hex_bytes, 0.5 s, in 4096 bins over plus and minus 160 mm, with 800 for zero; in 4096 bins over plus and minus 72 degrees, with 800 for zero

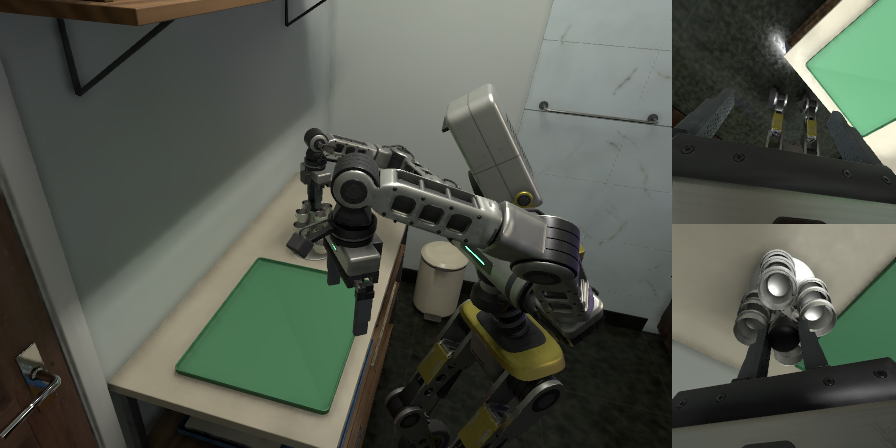R -37 691 1271, 0 100 0, 54 0 -84, 32. L 38 467 540, 0 100 0, -33 0 95, 110. Base. Camera 869, 2 52 86, 100 -5 0

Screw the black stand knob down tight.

8008008008008017F9951800800800800800800000800800800
